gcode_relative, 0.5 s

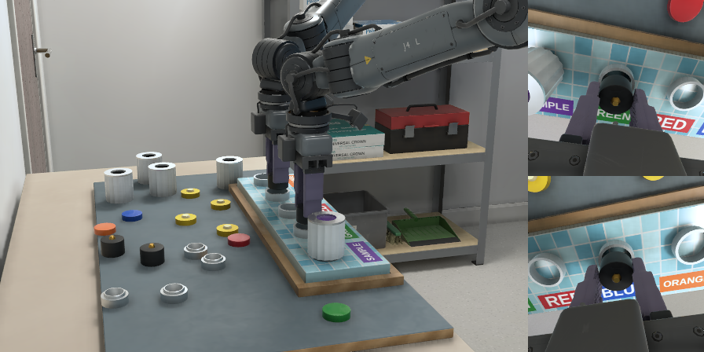R 140 -139 94, 0 0 -100, 0 -100 0, 36. L 140 51 95, 0 0 -100, 0 -100 0, 37. Base. Camera 467 1105 474, -23 -93 -29, -97 24 -1

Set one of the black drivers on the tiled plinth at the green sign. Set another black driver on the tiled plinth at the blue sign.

T1 G91 G1 X0.5 Y-1.2 Z-11.3 A0.0 B0.0 C0.0 S29.0
T2 G91 G1 X0.9 Y-0.2 Z-12.0 A0.0 B0.0 C0.0 S29.0
